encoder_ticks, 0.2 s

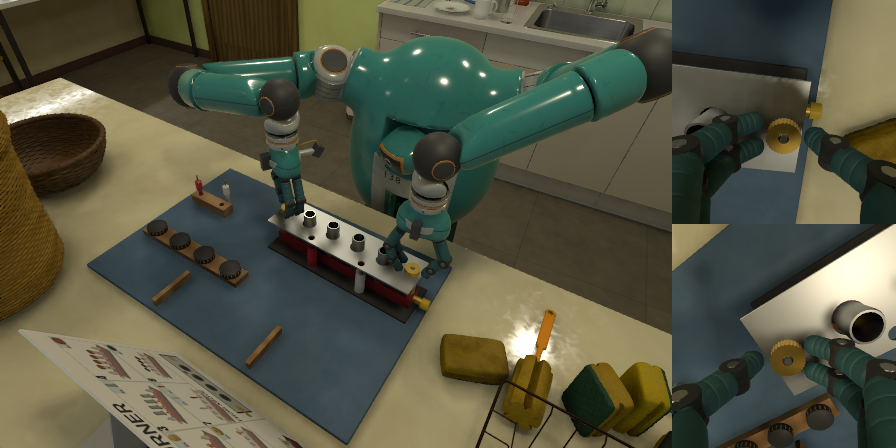R joints 73 75 -41 131 -80 102 -153, 345 -233 114, 1 0 -100, 70 71 1, 31, tips 0 -25 145, 12 24 147, -12 24 147. L joints 134 45 -113 102 -56 63 144, 431 54 114, 0 0 -100, 22 98 0, 32, tips 0 25 145, 12 -24 146, -12 -24 147. Torso joints 469. Base. Camera 970 66 683, -71 -21 -67, -31 95 2
2874,2906,1587,3533,1137,3205,306,31,0,-25,145,12,24,147,-12,24,147,3569,2561,762,3213,1405,2764,3692,32,0,25,145,12,-24,146,-12,-24,147,469,0,0,2048

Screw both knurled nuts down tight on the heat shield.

2870,2906,1588,3533,1135,3203,288,31,0,-25,146,12,23,147,-12,23,147,3570,2557,758,3213,1406,2761,3712,32,0,25,145,12,-24,146,-12,-24,147,469,0,0,2048
